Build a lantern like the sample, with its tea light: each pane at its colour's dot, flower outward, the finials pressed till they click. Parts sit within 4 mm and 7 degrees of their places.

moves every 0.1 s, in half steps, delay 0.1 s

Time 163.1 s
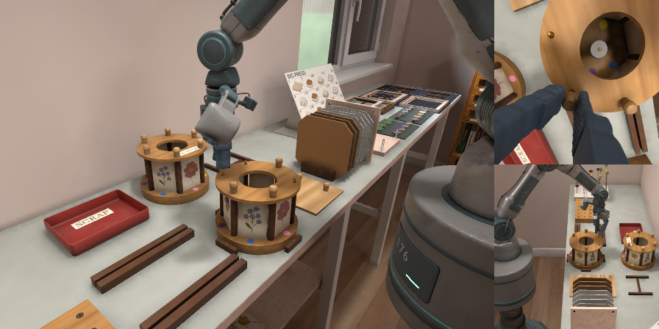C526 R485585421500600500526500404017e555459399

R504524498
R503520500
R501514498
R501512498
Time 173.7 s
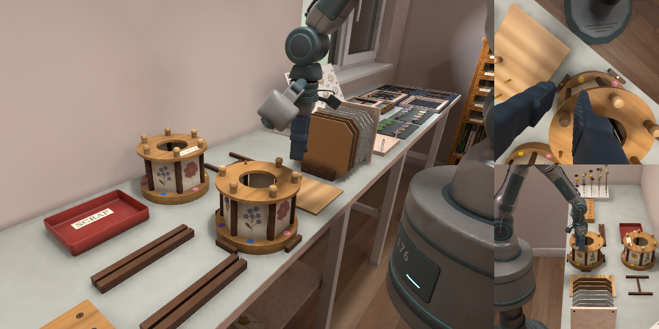C526 R530584434499600498468498405029e582445401

R525542596
R525548593503502500500
R523552592503504500500
R523554589
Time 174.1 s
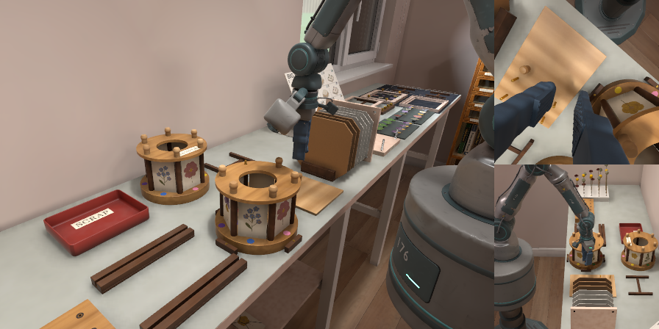C526 R535594455499600498467498406029e577451416

R522558587504502498500
R520564580
R518566569504502501500
R512554545
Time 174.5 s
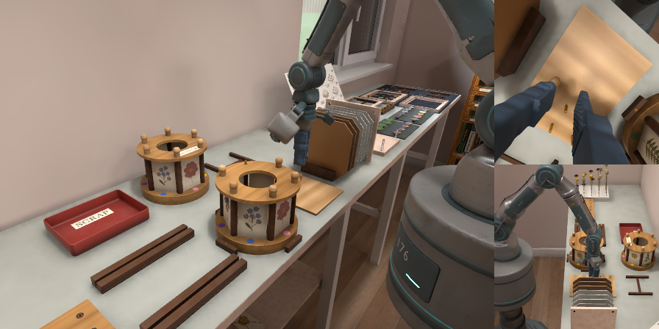C526 R539607473500600499465499406029e573461431

R507538522
R504518505
R502504501
hold
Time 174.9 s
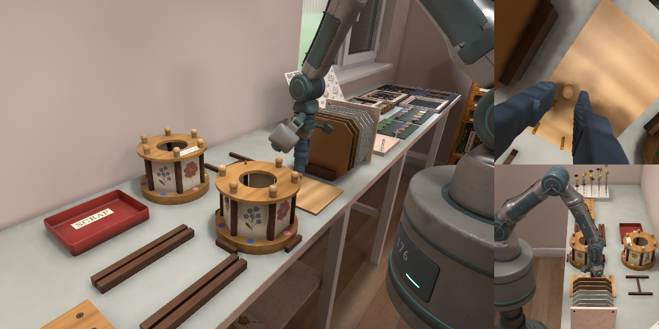C526 R540614478500600500465500406029e571468439

R501498498
hold
hold
hold
R502498497
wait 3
R500508500
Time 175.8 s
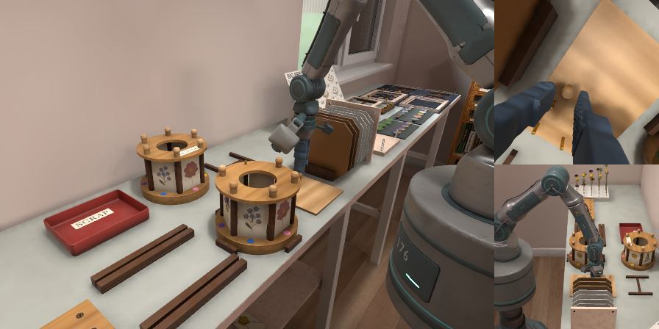C526 R540615478500600500465500406029e571468439

R502518501
R502526501
R504526501
R504524501
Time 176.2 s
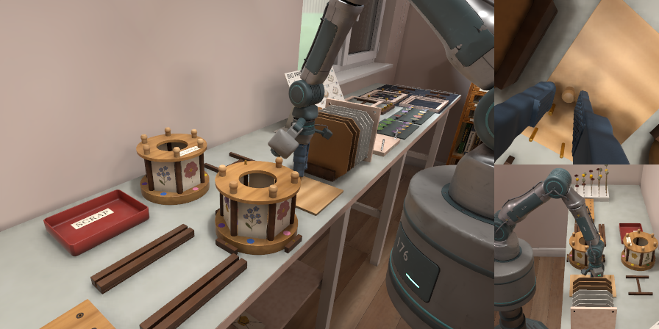C526 R540619478500600500465500406029e570471441

R502518501500500500500
R503510500
hold
hold
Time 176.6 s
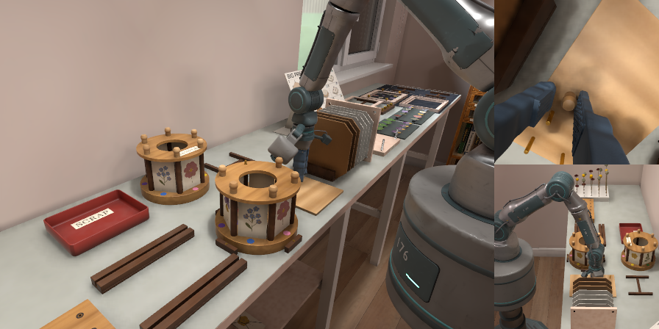C526 R540623479500600500465500406029e568474443

R501498498500500500471
R501498498
hold
hold
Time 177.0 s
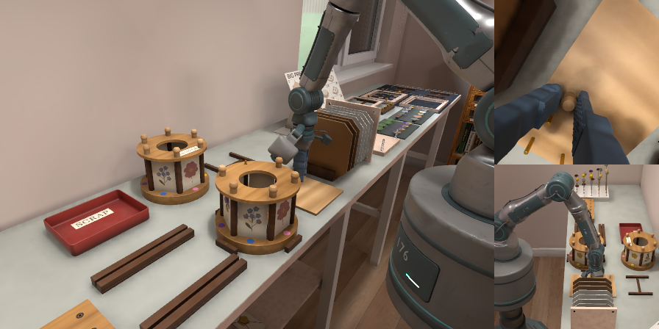C526 R540623479500600500465500406018e568474443

R501494498
R500474497
R496452492
R478432475
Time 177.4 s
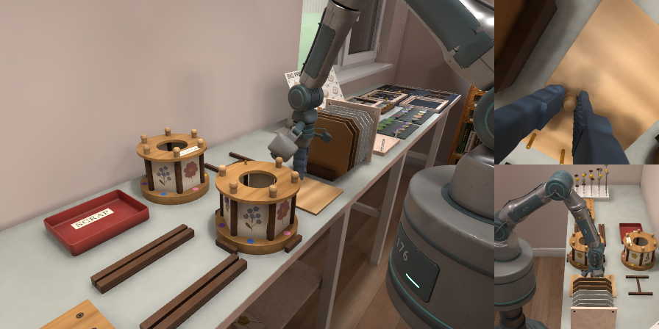C526 R540620479500600500465500406017e569473442

R461422458
R448420449
R441426444
R439432440
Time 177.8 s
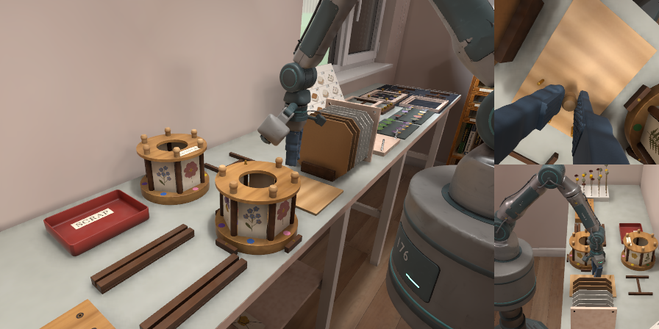C526 R531604470500600501465501406017e570463431

R436436438
R435440435
R434442434
R432448433
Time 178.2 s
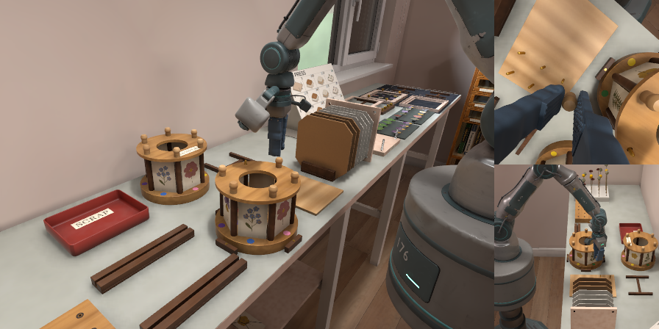C526 R517591456500600501465501406017e569457418

R431454432
R432466433
R438478439
R457500457
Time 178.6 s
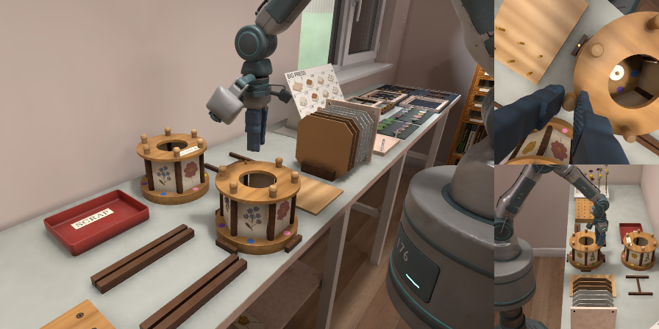C526 R500582440500600500465501406017e564455407

R480514476
R494512491
hold
hold
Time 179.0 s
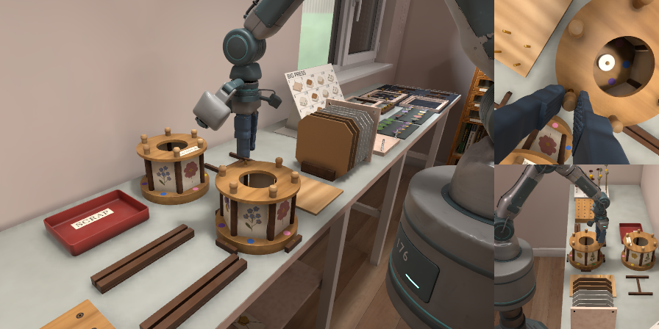C526 R497584437500600500465500406017e562456407

hold
R501502498499500502500
R503506500496500502500
R503514500496500502500
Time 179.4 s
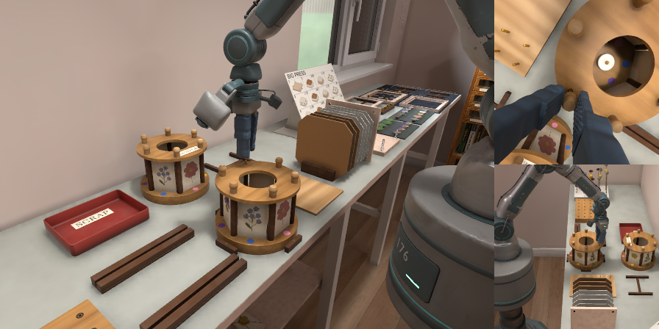C526 R497585437499600499465499406017e562456407

R503518500
R502520497
R502516497
R501512498
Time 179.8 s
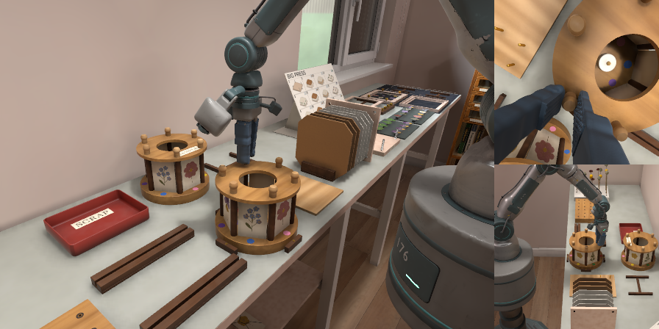C526 R497590437499600498465497406017e560458409

R501510498
R501514498
R501518498
hold
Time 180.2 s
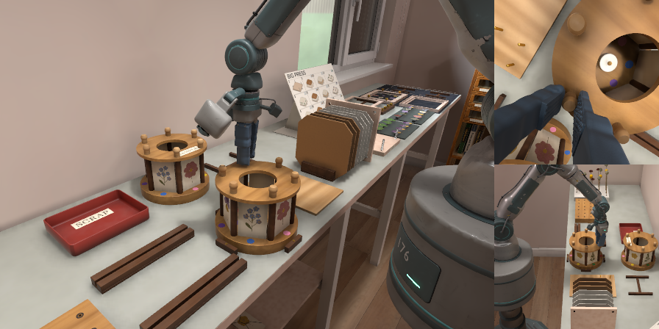C526 R497590437499600498465498406017e559459409

hold
hold
R501508498
R501502498499500502512
hold
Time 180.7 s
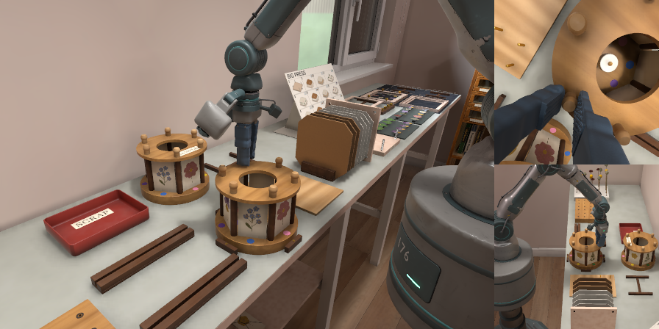C526 R497590437499600498465498406017e559459409

hold
R504498498
R504492498
R503474495
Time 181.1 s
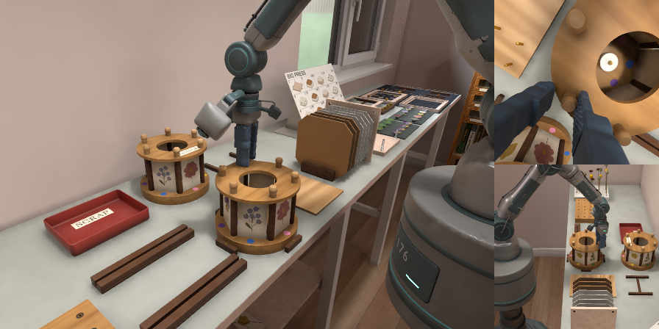C526 R497591437498600498465497406029e559459409

R502454494
R509438491
R517432490
R533426484501500498500
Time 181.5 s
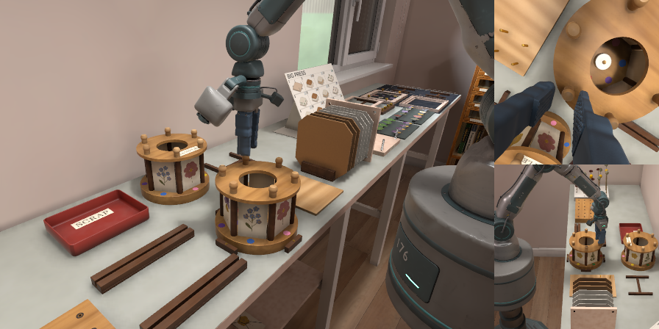C526 R498579436498600498465497406029e566453405

R548424477
R557424471501500498500
R559428471501500498500
R556442473502500497500
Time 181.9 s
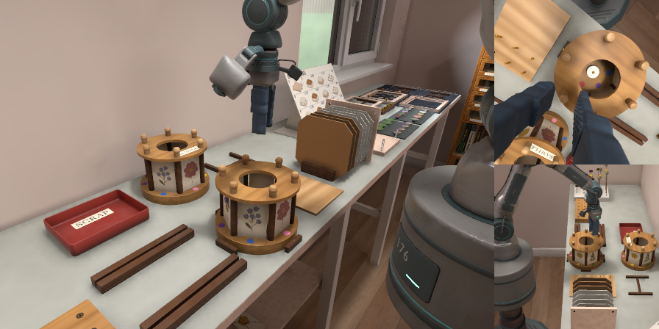C526 R508565432499600499465498406029e577446400

R550458477
R534482482
R522498489
hold
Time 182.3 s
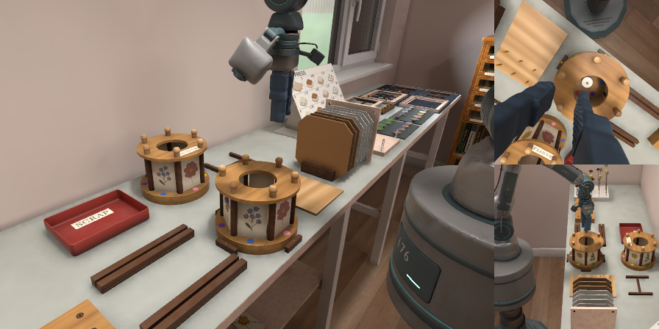C526 R517558428499600500465500406029e589441394

R504500498
hold
hold
hold
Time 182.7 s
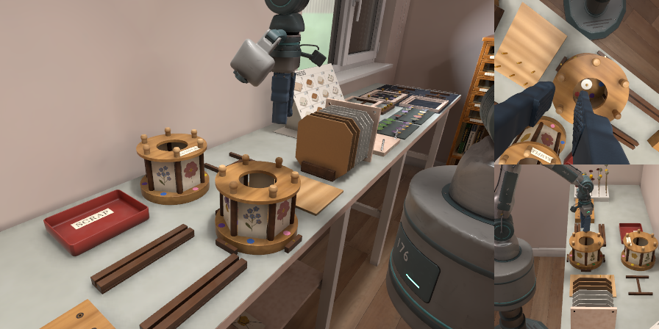C526 R517559427500600500465500406029e589441394

hold
hold
hold
hold
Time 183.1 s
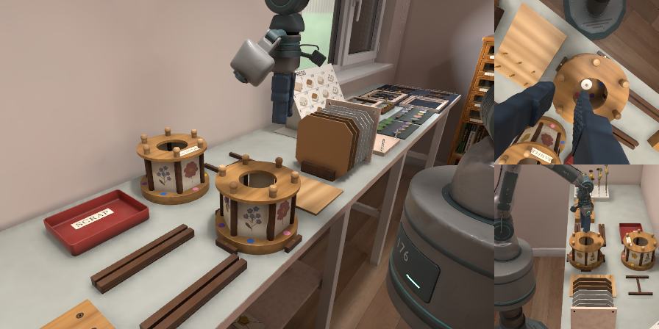C526 R517559427500600500465500406029e589441394

hold
hold
hold
hold
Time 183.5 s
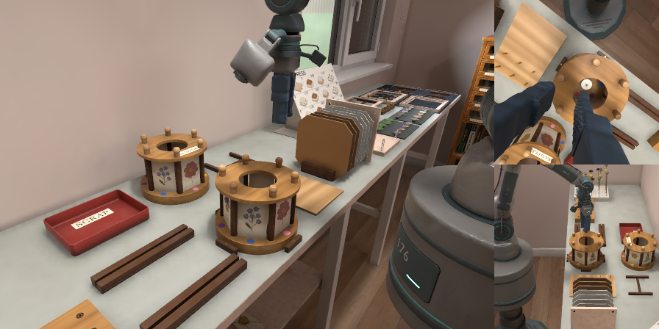C526 R517559427500600500465500406029e589441394

done
